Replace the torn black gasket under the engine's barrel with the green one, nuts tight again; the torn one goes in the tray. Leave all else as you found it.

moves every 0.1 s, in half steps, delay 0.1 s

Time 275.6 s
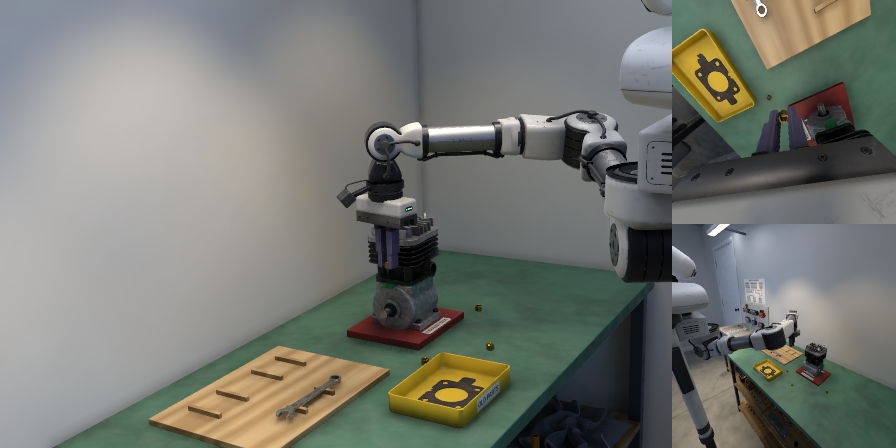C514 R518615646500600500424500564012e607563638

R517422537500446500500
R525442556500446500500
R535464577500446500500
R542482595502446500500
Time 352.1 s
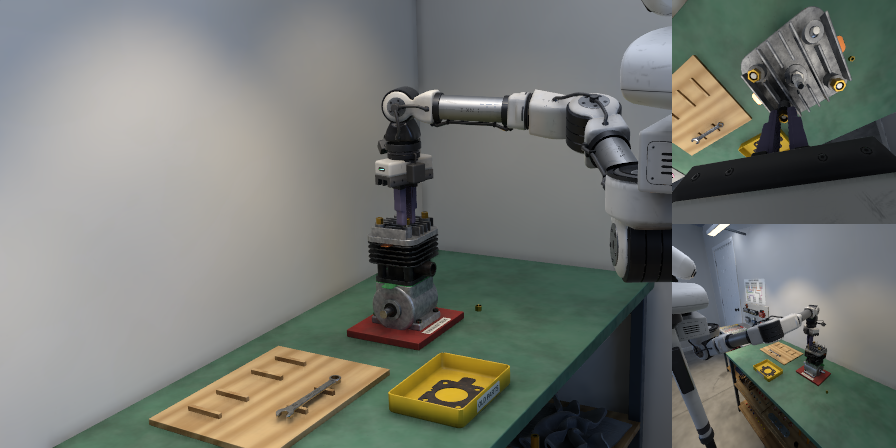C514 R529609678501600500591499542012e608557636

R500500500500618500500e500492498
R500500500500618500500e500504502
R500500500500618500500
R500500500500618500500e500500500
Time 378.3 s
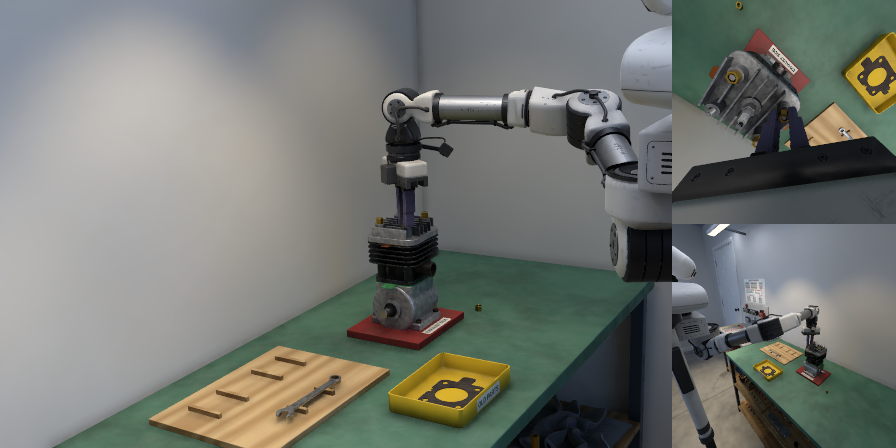C514 R529610678501600500537500407013e608556636

hold
hold
R500496500500498500500
R500472500500486500500
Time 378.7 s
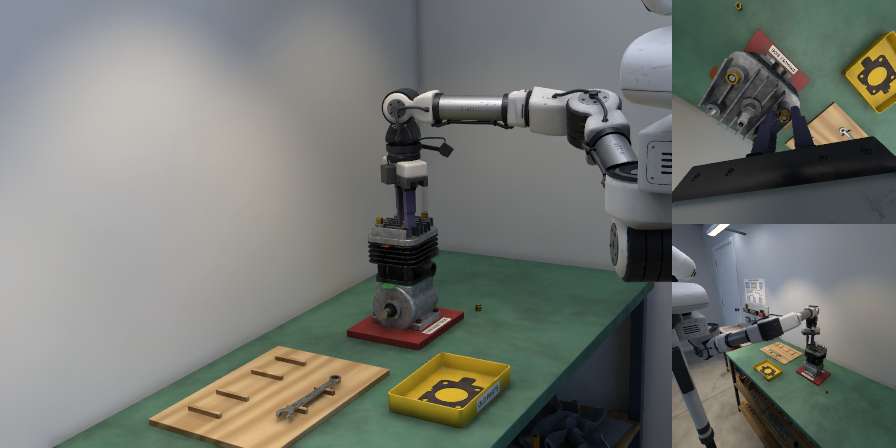C514 R529610678501600500537500407020e608556636

R504448502500474500503
R526442522500458500500
R552452544500448500500
R576472566500444500500
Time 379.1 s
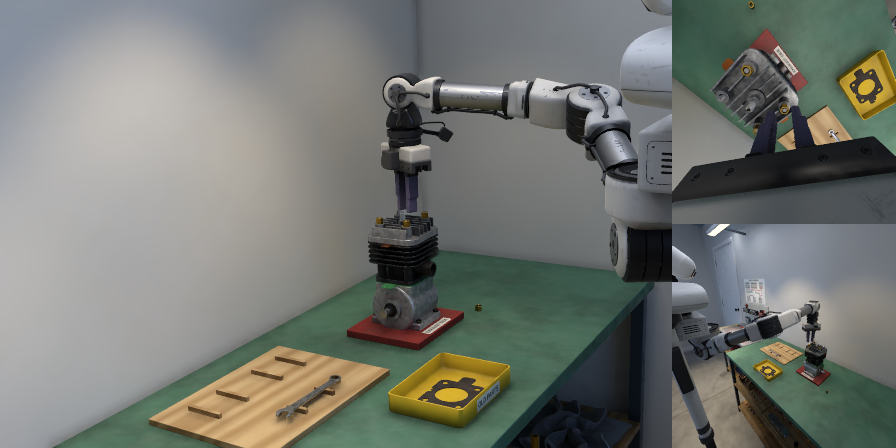C514 R532600681501600500557500418023e610554635

R589490577500442500500
R597500584500442500500
R595504582500442500500
R589514575502442500500
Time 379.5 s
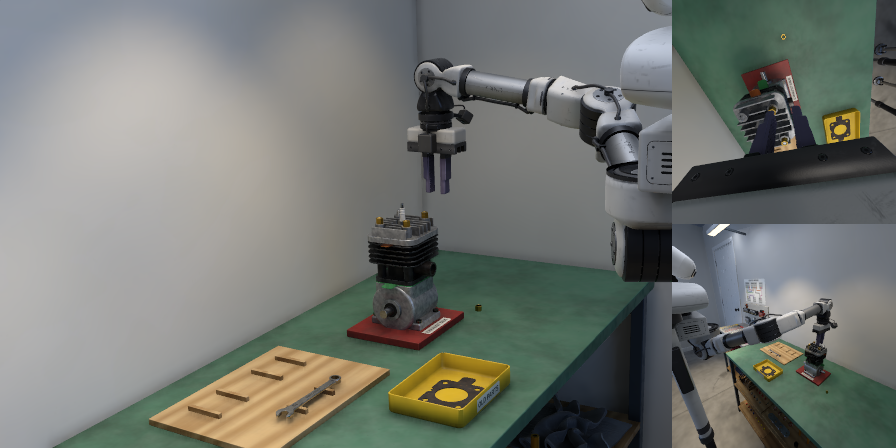C514 R551598697500600500586499448023e616557636

R576528566502440500500
R559550551502442500500
R541572537502442500500
R524596522502442500500
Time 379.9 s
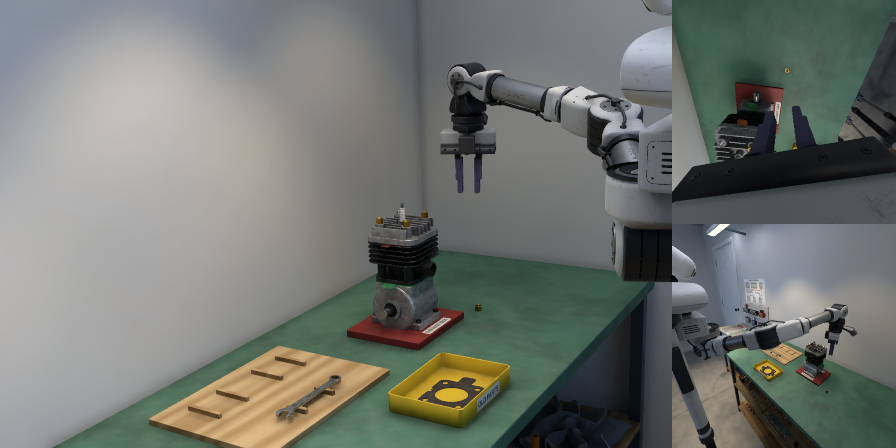C514 R566606709500600500599500488023e619564638

R511612509500442500500
R502622502500442498500
R500626500500442498500
R500628500500442500500
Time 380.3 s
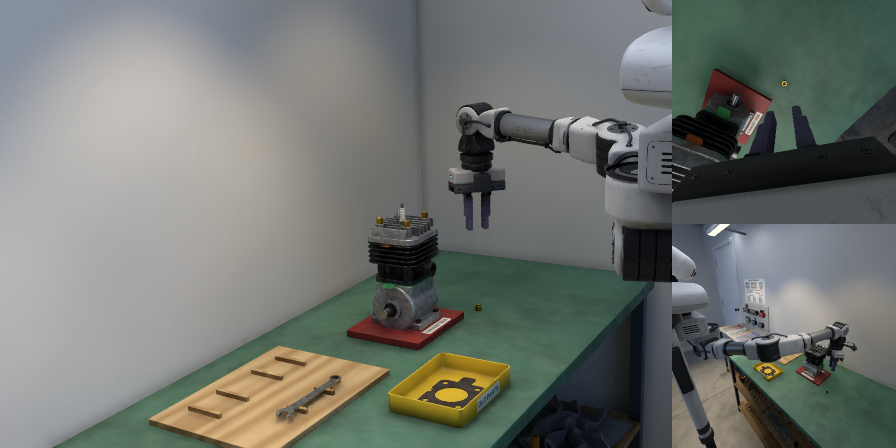C514 R568630711501600500595499531023e623577640

R500626500500444502500
R500614500502452500500
R500594500502462500500
R498556500500478500500
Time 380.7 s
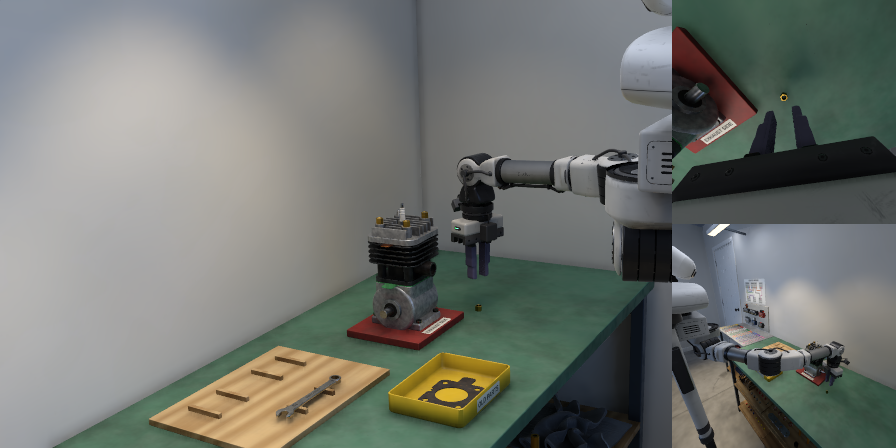C514 R569655711501600500577499564023e623589641

hold
hold
hold
hold
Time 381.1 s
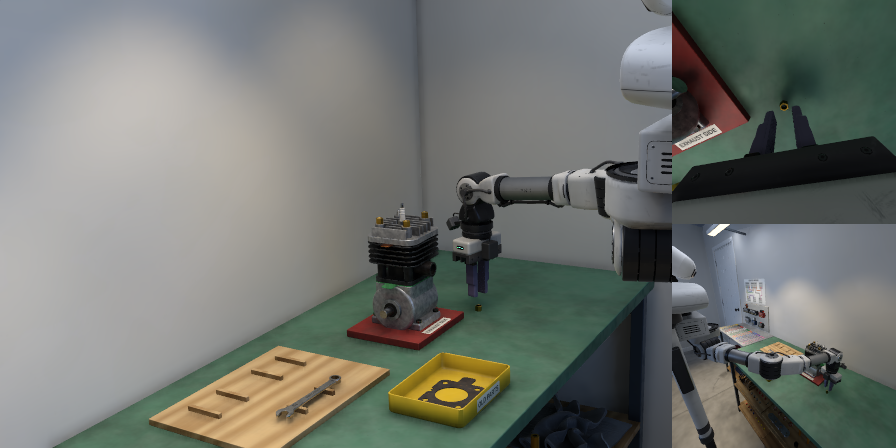C514 R568660711501600500573500569023e623590641

R500516500500500500497
R500532500
R500540500
R500534500
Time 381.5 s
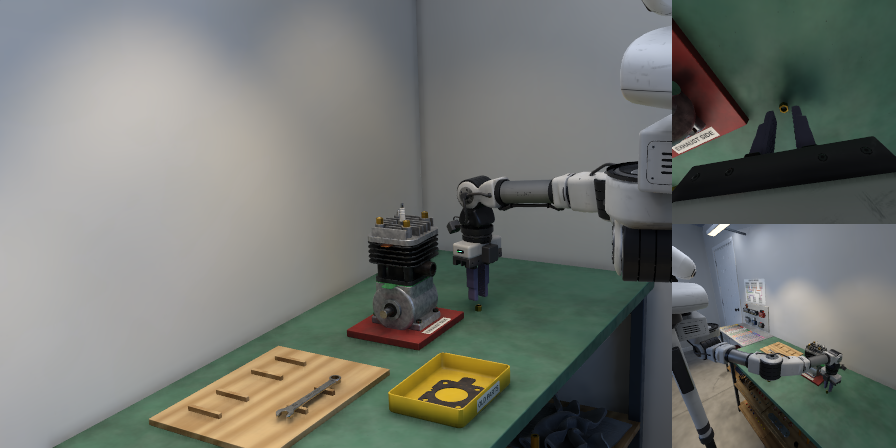C514 R568664711501600500573500569020e622593641

R502524500
R502514500
hold
R500502500
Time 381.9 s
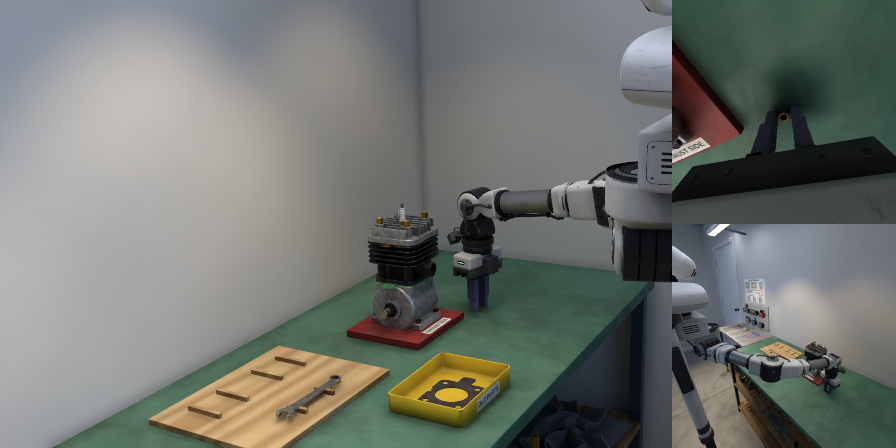C514 R569669711501600500573500569020e622595641

R500500500502500500479
hold
hold
hold
